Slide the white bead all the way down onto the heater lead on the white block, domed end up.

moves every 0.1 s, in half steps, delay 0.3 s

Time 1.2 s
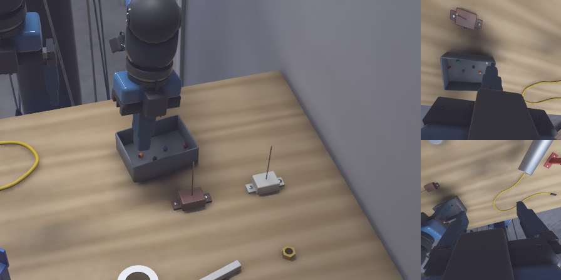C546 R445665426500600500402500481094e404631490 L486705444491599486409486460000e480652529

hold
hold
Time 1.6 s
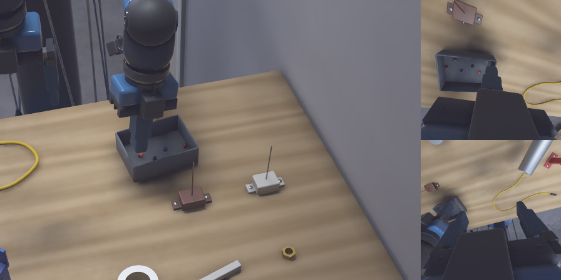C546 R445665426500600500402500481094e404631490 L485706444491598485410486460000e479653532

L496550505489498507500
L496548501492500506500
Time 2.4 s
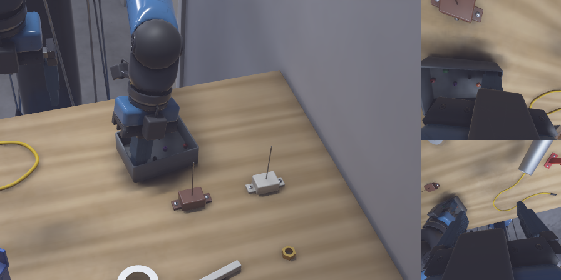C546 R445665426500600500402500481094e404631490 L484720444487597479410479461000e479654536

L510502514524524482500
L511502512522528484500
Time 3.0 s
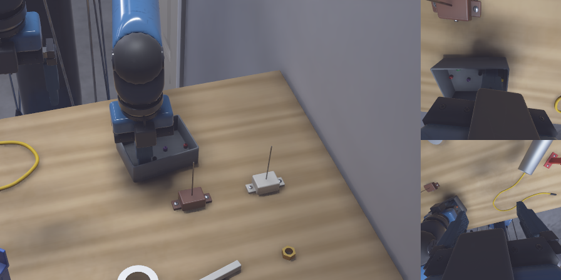C546 R445665426500600500402500481094e404631490 L487720448503600504402504482000e478650525

L506502502502536501500
L506502500502538501500
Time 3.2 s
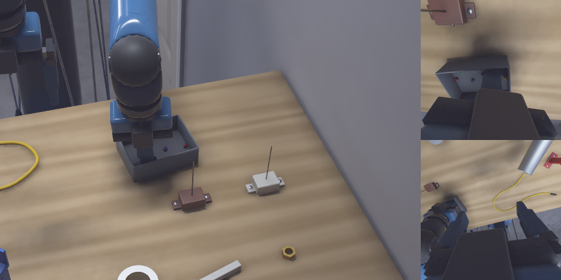C546 R445665426500600500402500481094e404631490 L488720449506600506400506495000e478649524

L504504499502538501500
L504504499501538498513
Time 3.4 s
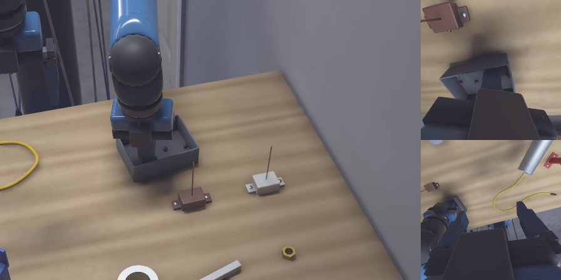C546 R445665426500600500402500481094e404631490 L489720449507600506401506509000e478649524

L502498499501526498500
L500492500500506500500
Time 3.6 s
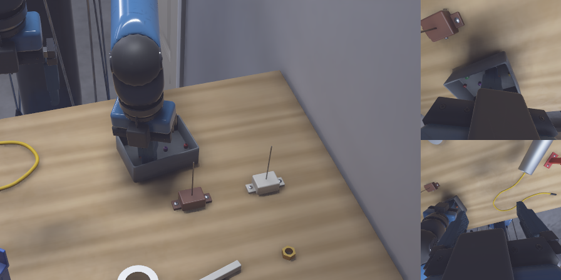C546 R445665426500600500402500481094e404631490 L489720449507600505403506524000e478650524

L500490500499490502500
L498490499498480501500
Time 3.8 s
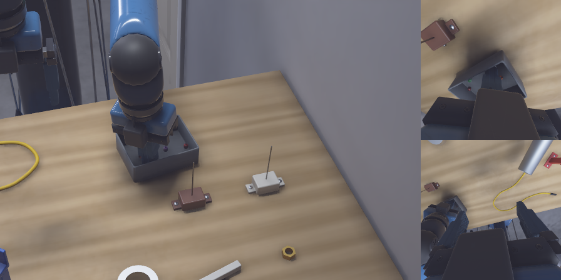C546 R445665426500600500402500481094e404631490 L490720449509600504407506536000e478650525

L496490499496474501500
L496494499495470503500
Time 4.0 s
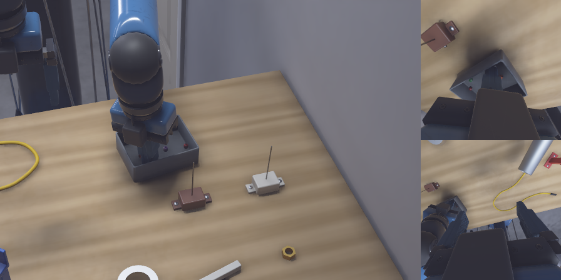C546 R445666426500600500402500481094e404631490 L490719449508600504407506536002e478650525

L499494498495468503500
L499494498495466503500
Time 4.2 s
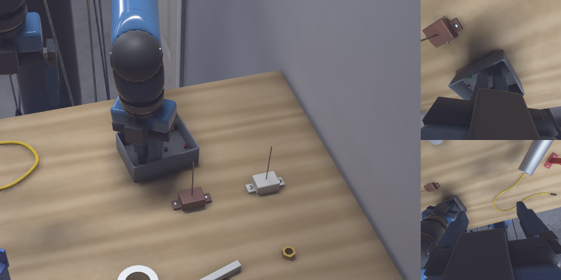C546 R445666426500600500402500481094e404631490 L489718448507600504404506527013e478650525

L497496497495466503500
L497496497496468501500
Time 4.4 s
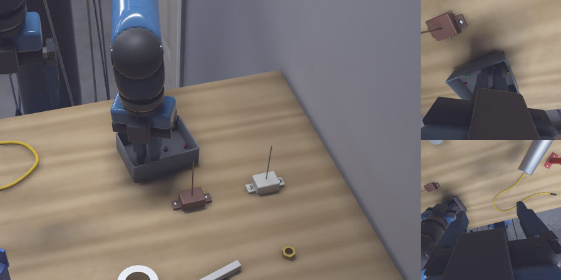C546 R445665426500600500402500481094e404631490 L489717448506600503401505515013e478650526

L496494499496468501500
L496494499495468503500
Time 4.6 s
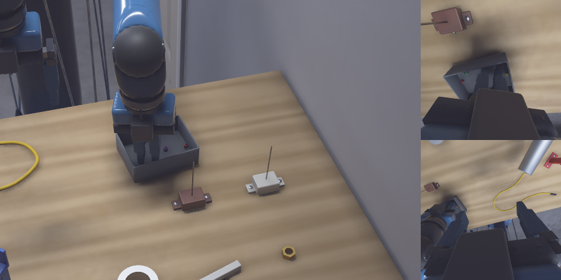C546 R445665426500600500402500481094e404631490 L489717448505600502400505502013e478650526

L496496499495468503500
L497496497495468503500
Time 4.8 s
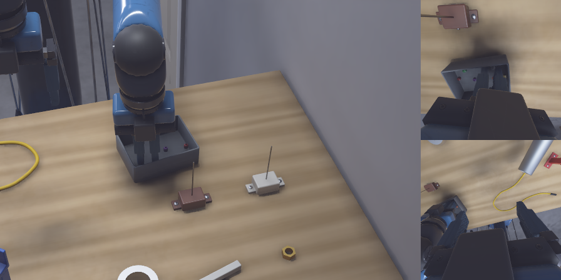C546 R445666426500600500402500481094e404631490 L488716448504600500401504489013e478651527

L497496497495468503500
L498496499496468501500
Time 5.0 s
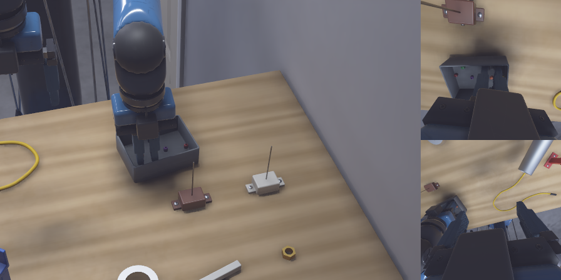C546 R445665426500600500402500481094e404631490 L488716447503600499403503477013e478651527

L498496499496476501500
hold
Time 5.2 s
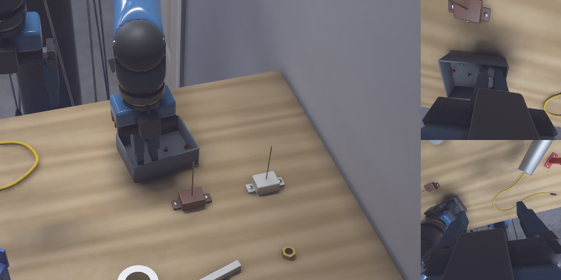C546 R445665426500600500402500481094e404631490 L488715447503600497407501464013e478651528

L500498500500498500500
hold
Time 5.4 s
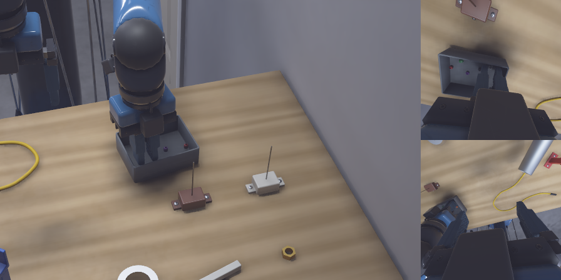C546 R445665426500600500402500481094e404631490 L487715447503600496411501454013e478652529

hold
L500506500498504499500
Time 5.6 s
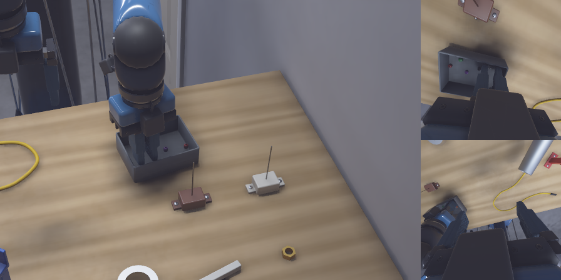C546 R445665426500600500402500481094e404631490 L487715447503600495413500451013e478652529

L501514498496508499500
L502518499496510499500
L502518499496510499500
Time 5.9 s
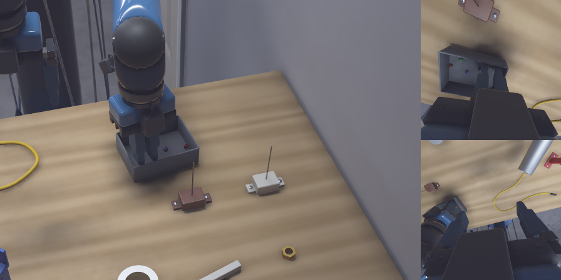C546 R445665426500600500402500481094e404631490 L487715447503600496413500451013e478652529

L500516500498508499500
L500514500
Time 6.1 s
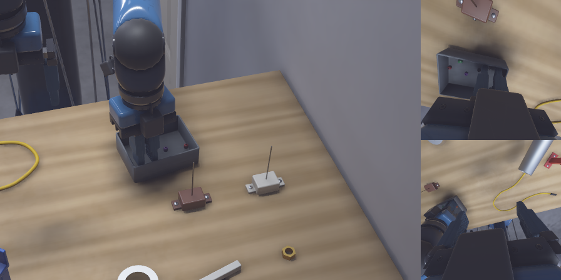C546 R445665426500600500402500481094e404631490 L487716446503600494411500454013e478652529

L500510500498502499500
L500510500
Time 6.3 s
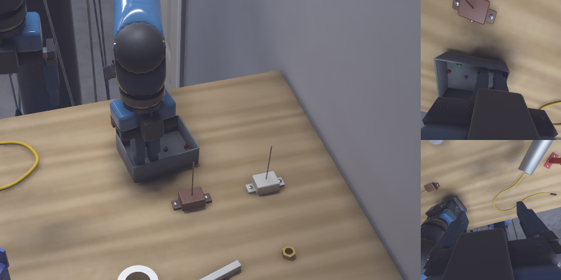C546 R445665426500600500402500481094e404631490 L488718446503600493409500458013e478652530

L500508500
hold
